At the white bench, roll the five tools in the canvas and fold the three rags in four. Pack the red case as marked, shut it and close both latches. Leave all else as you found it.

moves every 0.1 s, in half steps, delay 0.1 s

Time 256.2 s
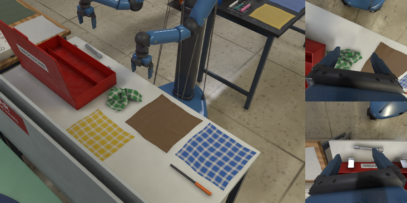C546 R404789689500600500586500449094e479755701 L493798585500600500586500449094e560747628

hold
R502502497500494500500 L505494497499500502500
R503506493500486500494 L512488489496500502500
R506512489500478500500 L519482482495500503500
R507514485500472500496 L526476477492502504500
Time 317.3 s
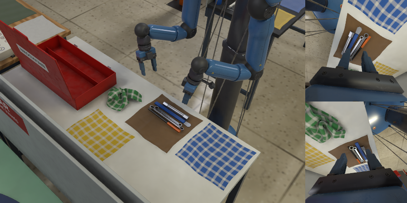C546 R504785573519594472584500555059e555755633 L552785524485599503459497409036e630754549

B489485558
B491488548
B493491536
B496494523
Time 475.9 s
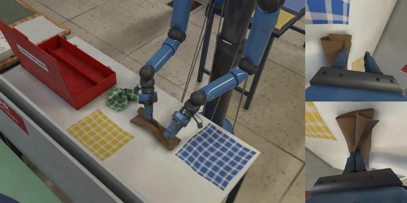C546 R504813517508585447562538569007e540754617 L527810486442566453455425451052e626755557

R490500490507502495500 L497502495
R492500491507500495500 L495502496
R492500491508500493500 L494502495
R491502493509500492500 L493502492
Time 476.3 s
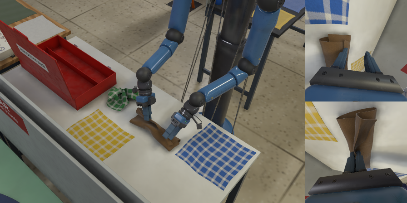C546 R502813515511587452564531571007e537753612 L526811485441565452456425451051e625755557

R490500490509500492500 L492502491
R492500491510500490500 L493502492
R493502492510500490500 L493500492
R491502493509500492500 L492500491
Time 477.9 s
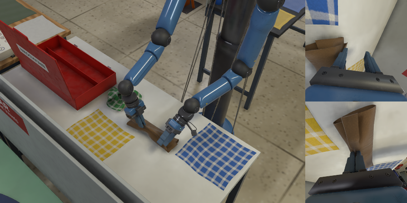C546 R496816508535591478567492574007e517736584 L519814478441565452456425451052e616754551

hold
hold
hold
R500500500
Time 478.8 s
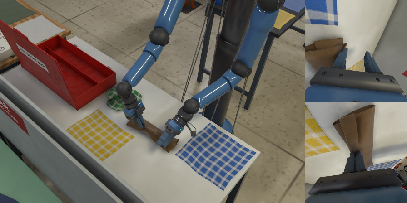C546 R495817507537591479567490574006e515733581 L519815477441565452456425451052e616754550

hold
hold
R500500500
hold
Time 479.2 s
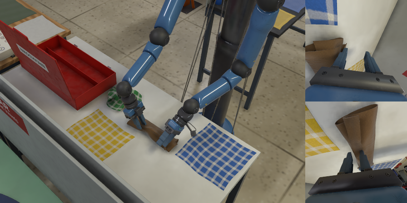C546 R495817507537591479567490574023e515733581 L519815477441565452456425451052e616754550

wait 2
R499492502499500502503 L498502499
R499486502498500503505 L495504496
R498480503495500506500 L494504495502502501500
R499478504493498509508 L494504495
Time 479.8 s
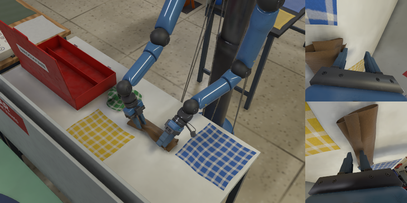C546 R495815507536591478567491574023e516735583 L518815477441565452456425451052e615754550

R500484510488500516500 L494504495
R500492513483500522504 L495504496
R499494514481500523500 L497502498
R499494514481502523503 L496502499
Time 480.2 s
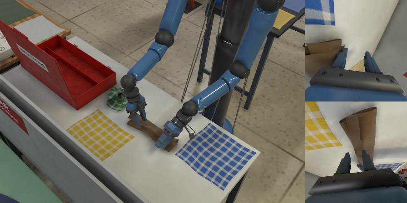C546 R495812509525592470567506574035e523743593 L517817476441565453456425451052e613753548

R499494514481502523500 L496502499
R499494514481500523503 L494502498
R499496514481502523500 L495502496
R498498512483504525500 L496502499
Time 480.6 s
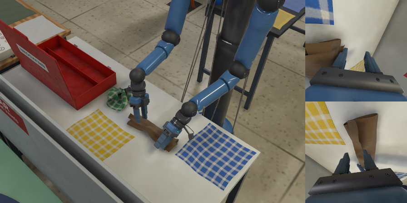C546 R494810512508590457564529571041e532750606 L516817475441565453456425451052e612753547

R497498510483504525500 L496502499
R496498512483504525505 L496500499
R496500512484506526500 L496500499
R496500512486506524500 L496502499
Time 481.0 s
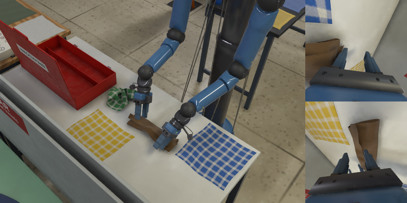C546 R493810515490583445558550564046e539754616 L515818475441565453456425451052e611753547

R496498512484504523500 L496502499
R497498510485504522503
R498498509489504517500 L497500500
R498498506492504514500
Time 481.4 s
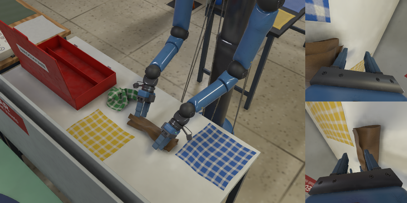C546 R493810518473573437550566556049e544755625 L514818475441565453456425451052e610753546

hold
hold
R500500500
hold
R502500501499500502500
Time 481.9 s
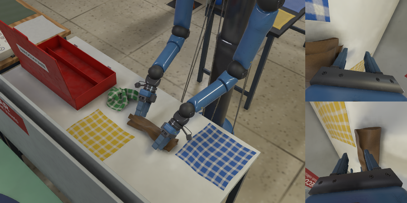C546 R492809518468569435547571552049e546755627 L513818475441565453456425451052e610753546

L500492503
R502498501499500502500 L499484504
R503498500498502503500 L501478506500500497500
L501474508
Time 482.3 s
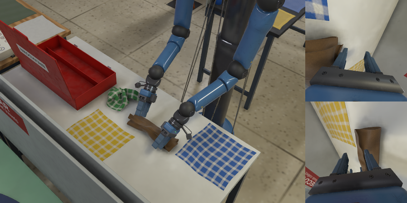C546 R492809518467568434546572552049e546755628 L513816475441565453456425451052e610753546

R504500498498500503500 L501476511
R502498497 L500478513
R504498498 L501482518
R502498497 L500488526
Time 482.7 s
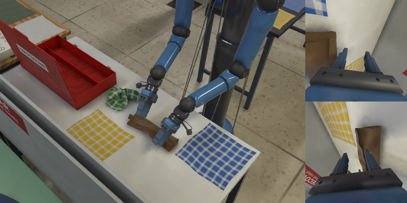C546 R493809518465566433545574550049e546755628 L514811477442566453455425451052e612753548

R502500497 L500490528
R502500497 L502488527
R504500498 L502490527
R504500498502502501500 L502492527
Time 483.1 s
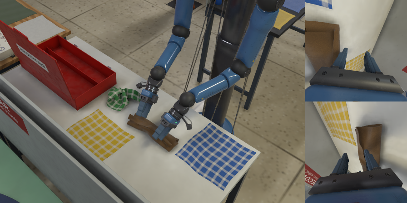C546 R494809517465566433545574550049e546755628 L514808483442566453455425451052e615754551

R502500497 L502496527
R504500495500500500500 L503502528
R504502495 L502504530
R504502495 L503506528
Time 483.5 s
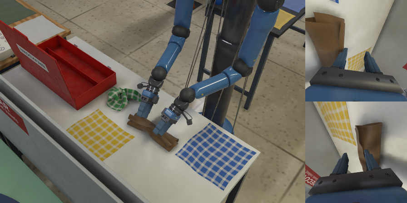C546 R494809517464566434545574550049e546755628 L514808489442566453455425451052e618755554

R504500495 L503506528
R504500495 L503504528
R504504495 L501508524
R501508493 L499512517
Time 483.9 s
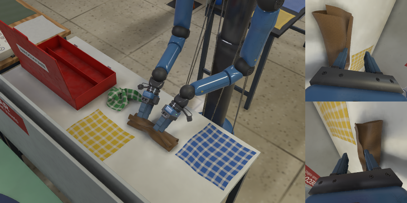C546 R495810515465566434545574550049e546755627 L515809496442566453455425451052e621755555

R494510488 L495512503
R490508484 L488510490
R487506482 L484508482
R482504481 L481504479
